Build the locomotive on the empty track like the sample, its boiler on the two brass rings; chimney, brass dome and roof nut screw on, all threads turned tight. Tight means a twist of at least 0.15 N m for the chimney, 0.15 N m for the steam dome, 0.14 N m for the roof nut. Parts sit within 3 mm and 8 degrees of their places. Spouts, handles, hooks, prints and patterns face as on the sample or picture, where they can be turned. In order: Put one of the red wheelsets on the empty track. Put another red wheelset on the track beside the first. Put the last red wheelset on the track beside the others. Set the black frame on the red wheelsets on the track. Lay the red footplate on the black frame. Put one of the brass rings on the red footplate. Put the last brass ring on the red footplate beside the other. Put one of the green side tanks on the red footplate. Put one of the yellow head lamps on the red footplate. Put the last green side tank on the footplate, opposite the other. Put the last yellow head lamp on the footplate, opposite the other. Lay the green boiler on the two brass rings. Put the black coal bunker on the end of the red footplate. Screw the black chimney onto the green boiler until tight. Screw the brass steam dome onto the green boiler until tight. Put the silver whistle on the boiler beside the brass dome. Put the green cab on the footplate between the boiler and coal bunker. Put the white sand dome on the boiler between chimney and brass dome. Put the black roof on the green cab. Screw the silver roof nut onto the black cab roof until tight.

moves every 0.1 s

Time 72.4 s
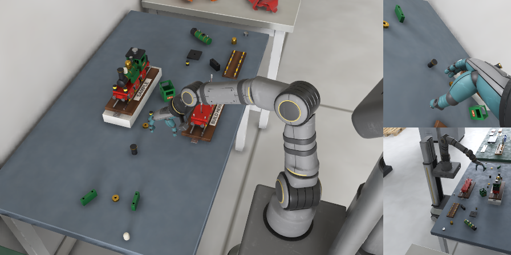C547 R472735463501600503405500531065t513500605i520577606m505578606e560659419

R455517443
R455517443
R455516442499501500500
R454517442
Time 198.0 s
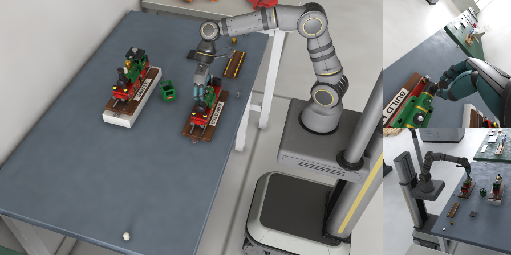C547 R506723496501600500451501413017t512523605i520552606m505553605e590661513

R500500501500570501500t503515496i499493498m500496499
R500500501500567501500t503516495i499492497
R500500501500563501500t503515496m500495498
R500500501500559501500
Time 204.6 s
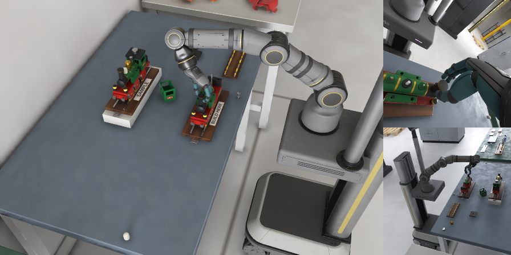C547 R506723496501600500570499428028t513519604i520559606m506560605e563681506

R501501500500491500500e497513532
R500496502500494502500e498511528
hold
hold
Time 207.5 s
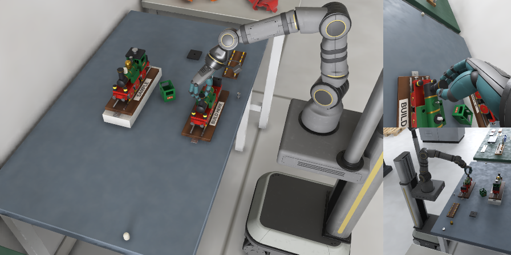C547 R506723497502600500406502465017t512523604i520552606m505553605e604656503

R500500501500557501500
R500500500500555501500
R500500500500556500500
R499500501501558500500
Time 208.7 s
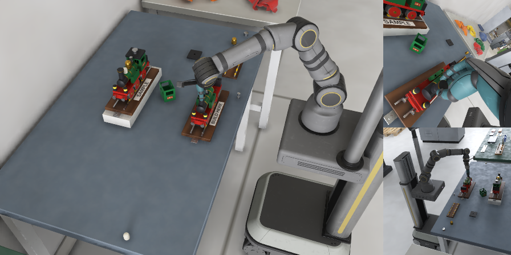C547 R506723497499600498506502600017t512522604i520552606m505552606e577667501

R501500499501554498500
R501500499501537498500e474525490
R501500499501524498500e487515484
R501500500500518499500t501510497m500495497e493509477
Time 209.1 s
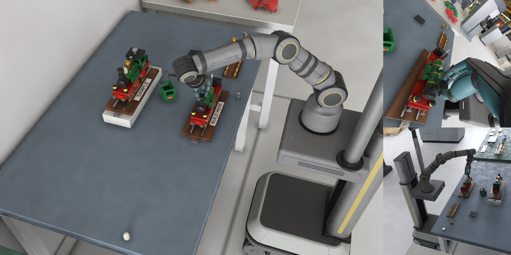C547 R506723497500600499559501581017t512522604i520552606m505552606e567676498

R501501500500516499500t501509498i499492498m500496498e497509469
R500499500500513500500e499508466
R500498499500509501500t502512497i499492497m500495498
Rt502513497i498492497
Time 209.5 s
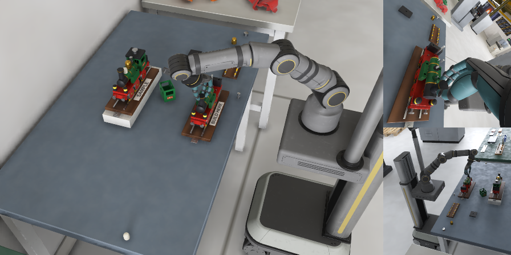C547 R506723497500600499573500568017t512522604i521551606m505552605e566678489

Ri498491497m500494498
hold
hold
R500499500500498500500t502511497i498491497m500494498
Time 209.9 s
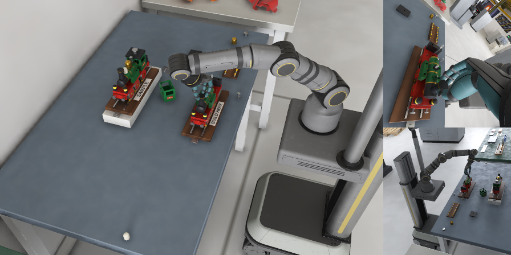C547 R506723497499600499574501567017t512523604i521552606m505553606e566678488

R500499500500495499500t501505499i499496499m500497499
R500499500500484500500t500499500i500501500m500501500
R500499500500471500500i500501500
R500499500500454500500t500498500i500501500m500502500
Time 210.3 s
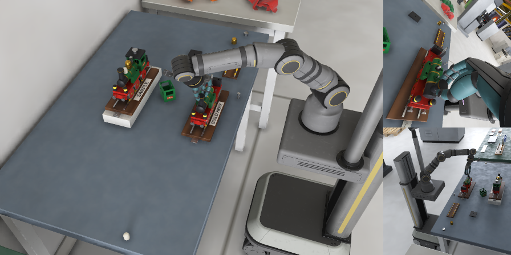C547 R506723497500600499560501580020t512521604i521554606m505554606e569676487

R500499501500441500500t500498500i500501500m500502500
R500499501501433500500t500496500i500503500m500504500
R500499501501429500500t500497500i499507499m500505499
R501500500501428501500t500499500i499505499m500503499
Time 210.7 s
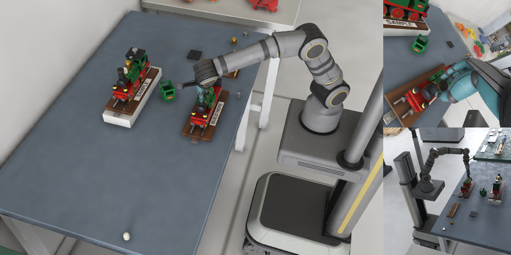C547 R506723497500600499493501600028t512518604i521558606m505559605e583664489

R501500500500428501500
R501500500500428500500
R500500500500429500500
R500499500500432501500
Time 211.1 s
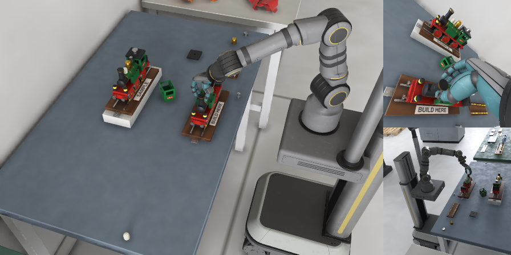C547 R506724497501600499424502565028t512519604i520560605m505559605e600657496

R500499500500437501500
R500499501500441501500
R499499502500445501500
R498498502500447502500
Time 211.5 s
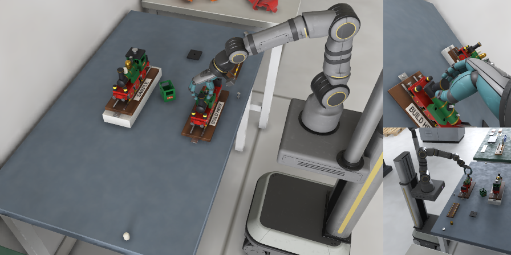C547 R507724496502600499401502514028t512519604i520560605m505559605e607655500

R498498503500446502500
R498498501500442502500
R498498500499438502500
R498498499498433502500
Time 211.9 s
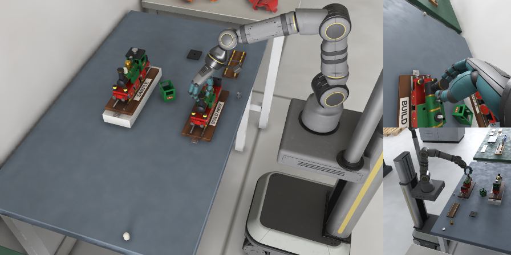C547 R506723497502600501415502447028t512519604i520560605m505559605e602656501

R498498499498430502500
R499499500498428502500e443523507
R499499500499427501500
R500500501499427500500
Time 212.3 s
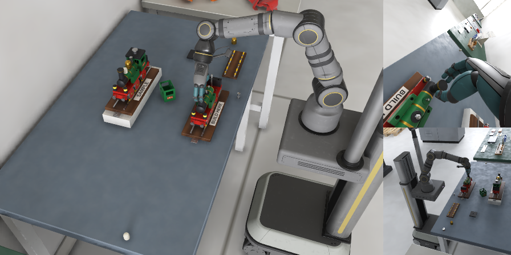C547 R506723496500600501477500403028t512519604i520560605m505559605e586662503

R501500501499427500500
R502500501499428500500
R502500501499436500500
R501500501499452500500
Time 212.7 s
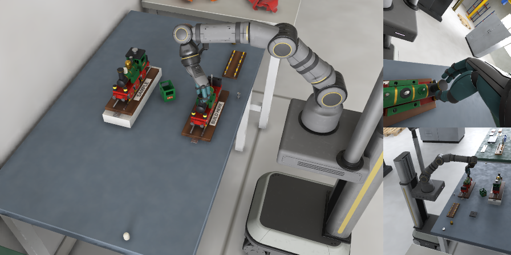C547 R506723496499600500550500413028t512519604i520560605m505559605e569674505

R501500501500467499500
R501500501500476499500e486519509
R501500500500482499500e490517521
R500498501500489500500e495513525
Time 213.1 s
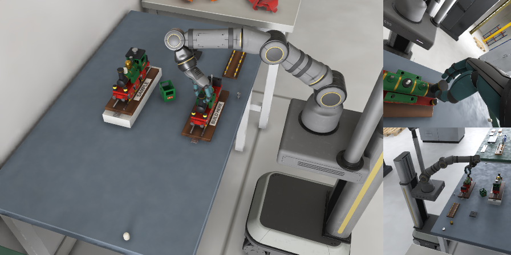C547 R506724496501600500572499431028t512519604i520560605m505559605e563682507

R499497502500495501500
hold
hold
hold
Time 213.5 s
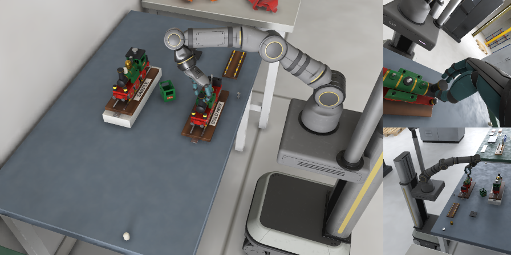C547 R506723497500600500574500432028t512519604i520560605m505559605e562684512

hold
R501500501500501500500t500503500i500497500m500497500
R501500501500503500500t500505500i500495500m500496500
R501499501500504500500t500505500i500495500m500496500
R500499501499504500500t500504500i500495500m500496500
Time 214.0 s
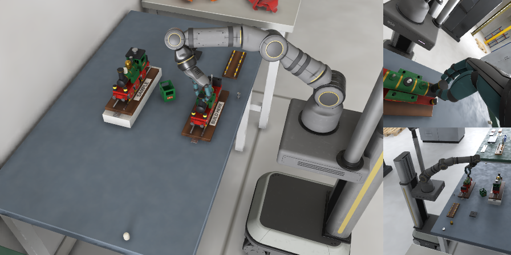C547 R506723497500600500573500431022t512521604i520557605m505557605e563683512

R500499500499504500500t500499500i500495500m500496500
R500499500500504500500i500497500m500501500
R500499500500505500500t501506499i499498499m500499499
R500500501500507500500t501512497i499497498m500497498
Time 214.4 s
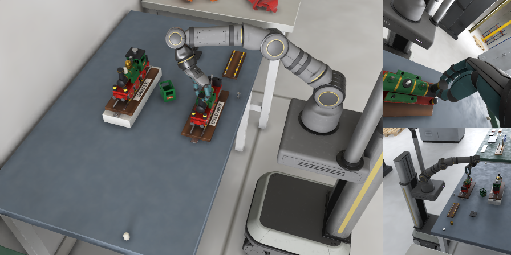C547 R506723497500600500569500428020t512521604i520554606m505555605e563682513

R500500501500516500500t501508498i499497499m500497499
R500500500500528500500t501506499
R500499500500544500500t501507499i499495499
R500499500500557500500t501508498m500496499
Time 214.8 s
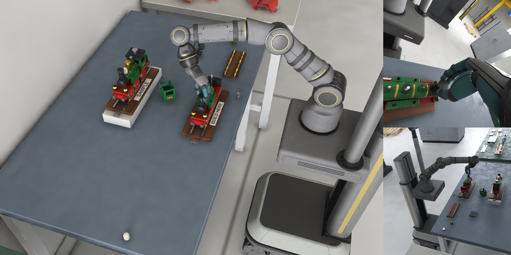C547 R506723497500600500549500413018t512523604i520554605m506554605e568677515

R500499500500566500500t501509498
R500499501499570500500t501510497i499494498m500496499
R500499501499571500500
R500500501499571500500
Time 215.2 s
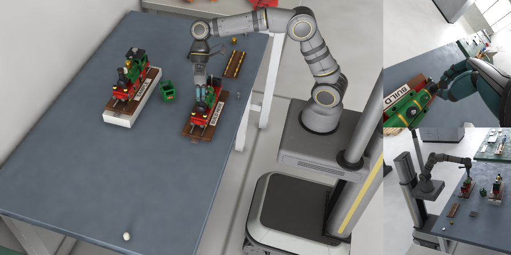C547 R506723496500600500478500403018t511523604i520553605m506553605e585664513

R500500501500570500500t503513497m499496499
R500500501500570500500t503514496m499495498
R501499501500566501500t504515496i499494498
R501499501500562501500
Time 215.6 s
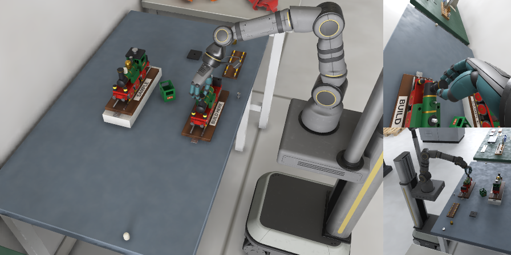C547 R506723497501600500416501445017t511524604i520553605m505553605e601656504

R500500501500557501500t503513497
R500500501500554500500
R499500500500553500500
R499500500500554500500
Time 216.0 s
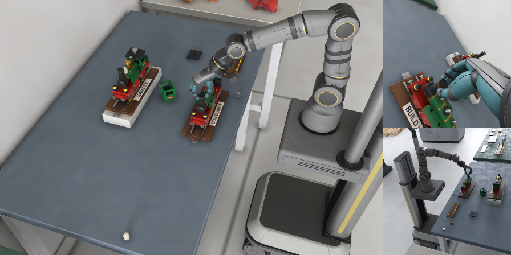C547 R506723497501600499400501504017t512524604i520554605m505554605e607655500

R498499500501557501500
R498499501502561501500
R498499501502566501500
R498499502502569501500
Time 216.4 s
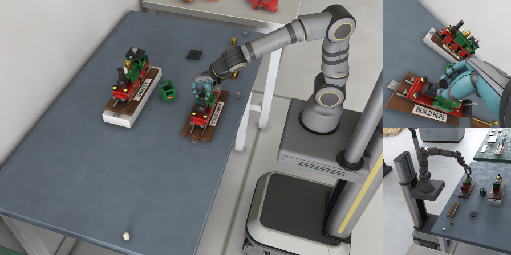C547 R506723496501600498422502563017t511524604i520553605m505554605e602656500

R498499501502571500500
R498499501502571500500
R499499501502571499500
R500500501502571499500
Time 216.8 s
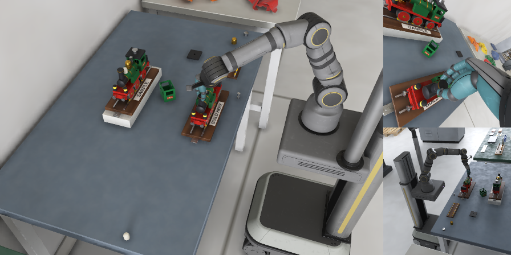C547 R506723497499600498488502599017t511524604i520553605m505554605e585662499

R501500501501571498500
R501500501501561498500
R501500500501544498500
R501499500501528499500
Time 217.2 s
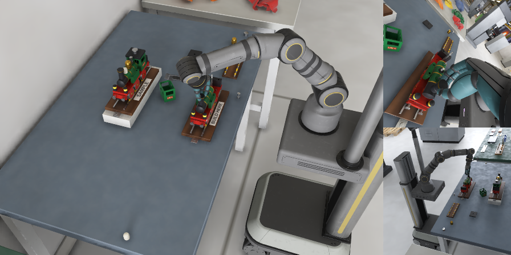C547 R506723497499600499554501584017t512524604i520553605m505554605e569674496

R501500501501518499500
R501500501500514499500e493510491
R501502501500512499500e496509481
R501502502500512499500e498510469
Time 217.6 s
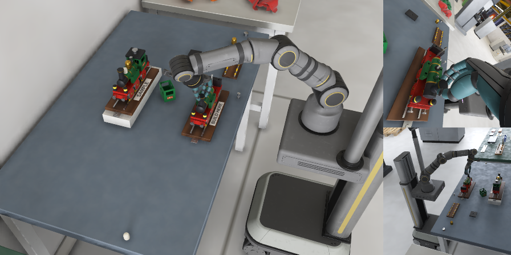C547 R506723497500600499568500573017t512524604i520553605m505553605e566677493

R500499501500510500500e500510468
R500498501500506501500
hold
R500499501
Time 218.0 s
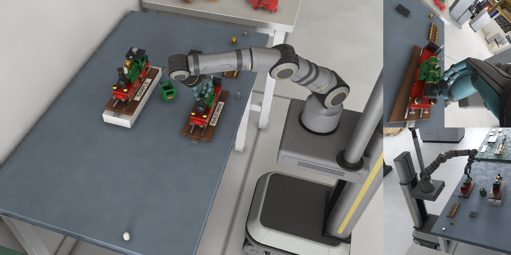C547 R506723497500600499574501567017t512523604i520553605m505553605e566680486

hold
hold
R501499500500499500500t502511497i499495499m500496498
R501499500500495500500t501504500i500498500m500499500
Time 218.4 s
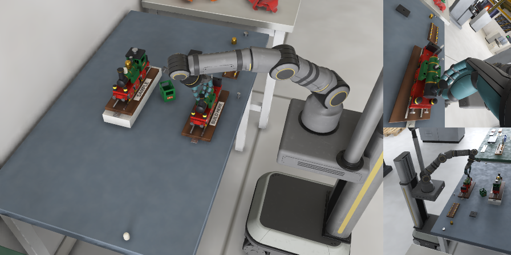C547 R506723497500600499574501567017t512523604i520553605m505553605e566680485

R501499501500484500500t500499500i500501500m500501500
R500499501500471500500t500499500m500501500
R500500501500454500500t499498500i500502500m500502500
R500499501500441501500t500498500i500502500m500503500
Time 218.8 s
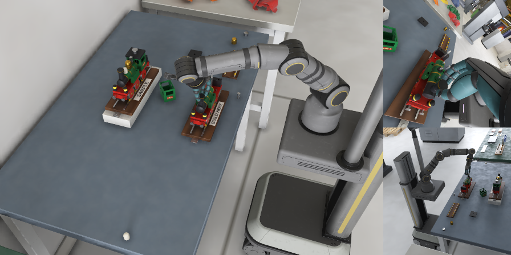C547 R506723497500600499555501583021t512521605i520555605m505555605e571674484

R500499501500433501500t500497500i500503500m500503500
R501499500501429501500m500503500
R501499500501428500500i500502500
R501500500501427500500i500502500m500502500
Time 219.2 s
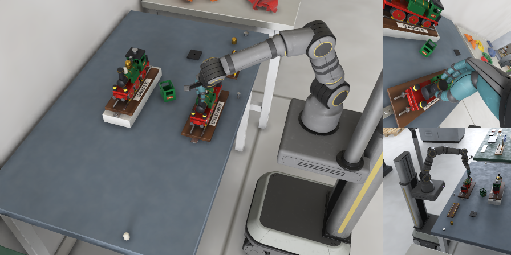C547 R506723497500600499474501597027t512519605i520558605m505559605e588662488

R501500500500427500500t501500500
R500500500500428501500
R500500500500432501500
R500500500500437501500
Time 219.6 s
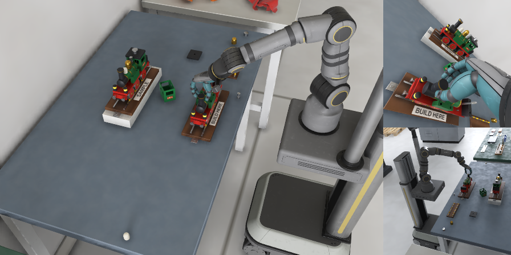C547 R506724496501600499414501550028t513519605i520559605m505560605e603656497

R500499501500441501500
R499499501500445501500
R499498502500447502500
R498498502500446502500
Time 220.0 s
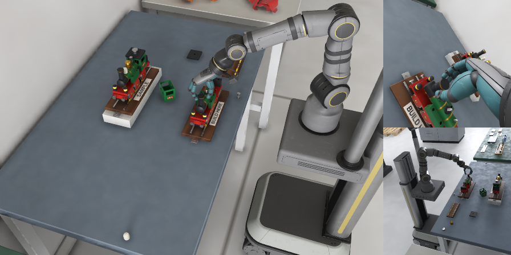C547 R506724497502600500400502493028t513519605i520559605m505560605e607655500

R498498502500443502500
R498498501499439502500
R498498499499434502500
R498498499499430502500
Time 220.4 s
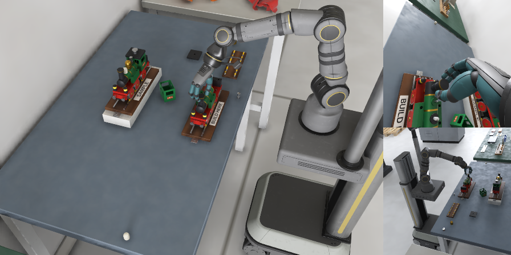C547 R506723497501600501426501433028t513519605i520559605m505560605e599657500

R499499499499428502500
R499500500498427501500e439529505
R500500501498427500500
R501500501499430500500
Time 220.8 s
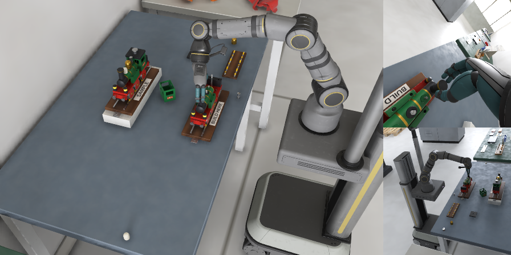C547 R506723496500600500486500401028t513519605i520559605m505560605e581665502

R502500501499439500500
R502500501499452500500
R501500501500470500500
hold
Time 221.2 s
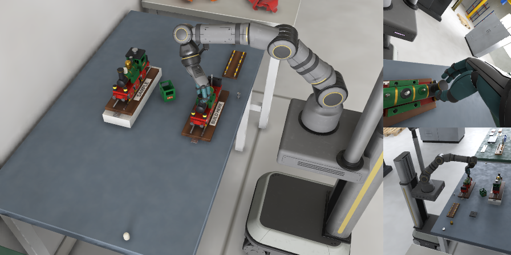C547 R506723497499600500545500411028t513519605i520559605m505560605e569674503

R500499501500495500500
hold
hold
R500499501500501499500t500503500i500498500m500499500
R500499501500502499500t500506500i500495500m500496500
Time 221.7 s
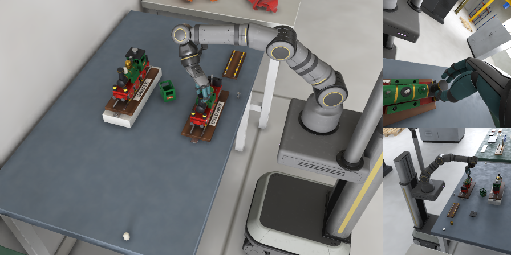C547 R506723497500600500547500412027t513519605i520559605m505559605e568675504

R500499501500503500500t500506500
R500499501500504500500t500506500i500495500m500496500
R500499500500504500500t500500499i500495500m500496500
R500499500500504500500i500499500m500496500
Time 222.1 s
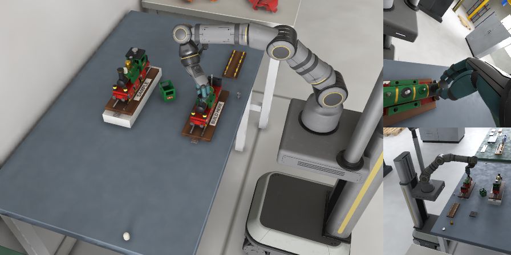C547 R506723497500600500543500410019t513522605i521554606m505555605e568675504

R500499500500504500500t500507498i499497499m500499499
R500499501500507500500t501519495i498493498m500496498
R500500501500522500500t503527491i498488496m500491496
R500499500500540500500t503529489i498486495m500489495
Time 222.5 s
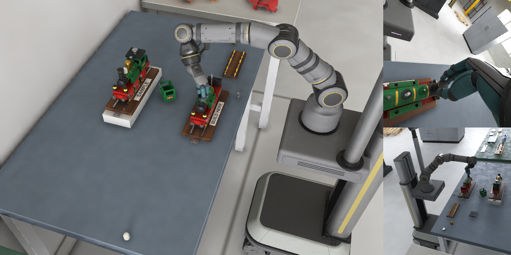C547 R506723497500600500538500408017t512524604i520554606m505554605e570673504

R500499500500554500500
R500499500500561500500t504527489e548467491
R500499500500564500500t504526489
R500499500500564500500t504526490i497488496
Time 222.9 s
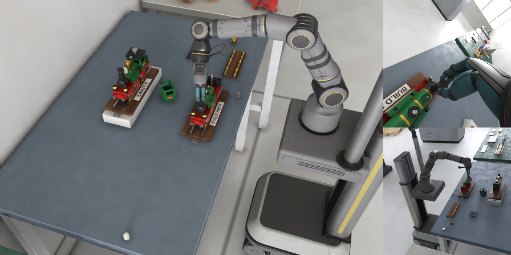C547 R506723497500600500483500401016t512525605i521553605m506554605e583663502

R500499500499565500500t504525490m499490496
R500500500499564501500t504524491
R500500501500563501500t504523491i497489496m499491496
R500500501500561501500t504522492
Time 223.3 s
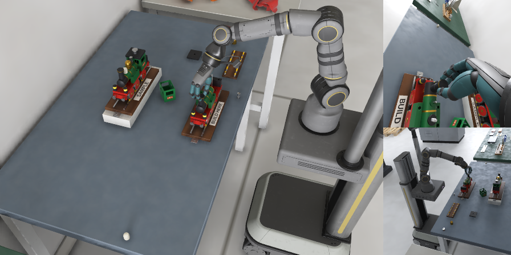C547 R506723497501600500418501443016t512525604i520553605m505554605e599657500

R500500501500557501500i498489496
R499500501500554501500t504522492i498487496m500490496
R499500501500550501500t504523491i498486495
R498500501500542501500m500489496
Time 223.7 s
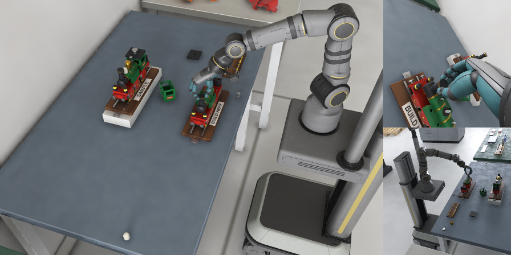C547 R506723497501600499400501500016t512526604i521554605m505554605e607655500

R498500501501536501500
R498500501501531501500
R499500501501529501500
R499500501500528501500
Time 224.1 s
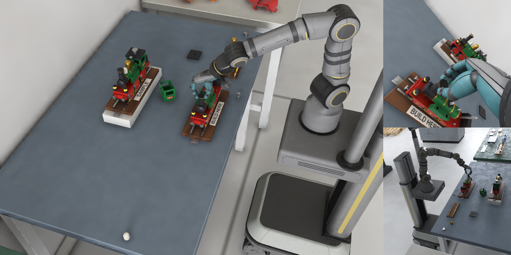C547 R506723497500600500407500536015t512526604i521553605m505555605e606655499

R499500501500525500500
R499500502500517500500
hold
hold
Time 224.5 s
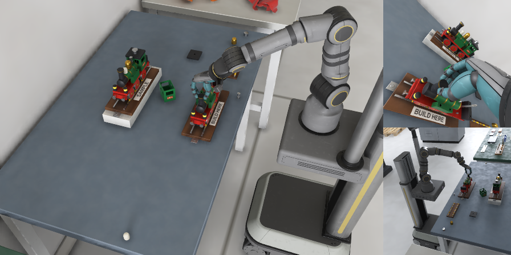C547 R506723497500600500416500555015t511526604i521553605m505555605e604656498

hold
hold
R500500501500499500500t505519493i497489496m500491496
R500500501500496500500t502508498i499496499m500496499
R500500501500489500500t500499500i500501500m500501500
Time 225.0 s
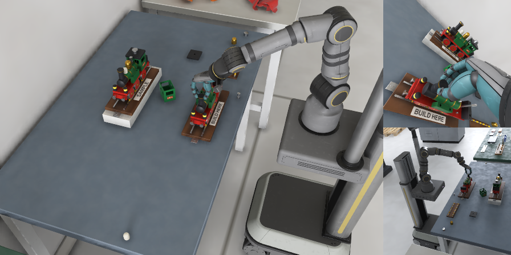C547 R506723497500600500417500555016t512525604i521553605m505555605e604656498

R500500501500482500500
R500500501500472500500t500499500i500502500m500502500
R500500501500464500500t500499500i500502500m500502500
R500499501500464500500t500496500i500504500m500505500
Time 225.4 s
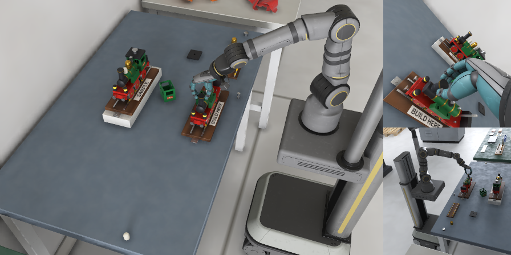C547 R506724497501600500405501531021t512523605i521556606m505557605e607655499

R499498501500468501500t500495500m500505500
R499498501500478501500t501496500i499503500m500503500
Rt501499500i499501500m500499500
Rt501500500
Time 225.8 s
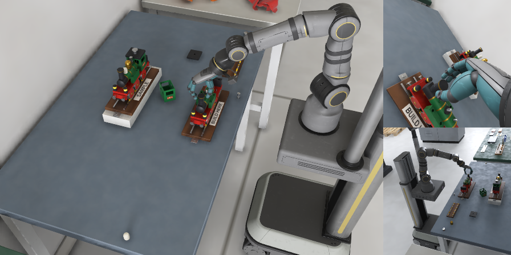C547 R506723497500600500400500503029t512519605i520560606m505561605e608655500

hold
hold
hold
R500500501500501500500t500505500i500494500m500495500
R500500501500502500500
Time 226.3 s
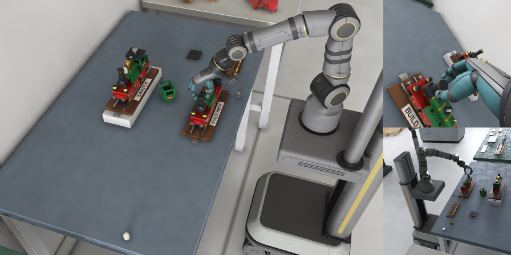C547 R506723497500600500400500502026t513520605i520558606m505559605e608655500

R500500500500503500500t500505500i500494500m500495500
R500500500500504500500t500505500i500495500m500495500
R500500500500504500500t500505499i499496499m500498499
R500500501500504500500t502515495i499492497m500494497
